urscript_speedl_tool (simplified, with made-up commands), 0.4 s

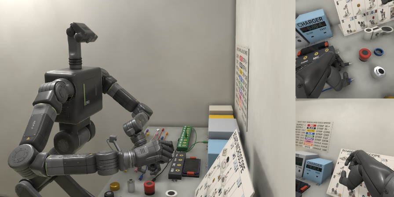R 53 401 892, 70 54 46, 68 -71 -20, 9, tips 18 30 107, 18 64 108, 6 43 74, -10 41 66, -21 39 59. L -32 566 1070, -22 90 -37, -96 -14 22, 8, tips 17 -30 106, 18 -64 108, 7 -43 74, -10 -41 66, -21 -39 59. Base. Camera 1339, -1 21 98, 100 5 0

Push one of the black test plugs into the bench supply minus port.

right: speedl(in_tool([0.000, 0.000, 0.000, 0.00, 0.00, 0.00]), a=5)
right: rq_move(232)
right: set_thumb([0.000, 0.000, 0.000])
right: set_index([0.000, 0.000, 0.000])
right: set_middle([0.000, 0.000, 0.000])
right: set_ring([0.000, 0.000, 0.000])
right: set_little([0.000, 0.000, 0.000])
left: speedl(in_tool([0.007, -0.001, -0.016, 0.00, 0.00, 0.00]), a=5)
left: rq_move(233)
left: set_thumb([0.000, 0.000, 0.000])
left: set_index([0.000, 0.000, 0.000])
left: set_middle([0.000, 0.000, 0.000])
left: set_ring([0.000, 0.000, 0.000])
left: set_little([0.000, 0.000, 0.000])
set_base([0.000, 0.000, 0.000])
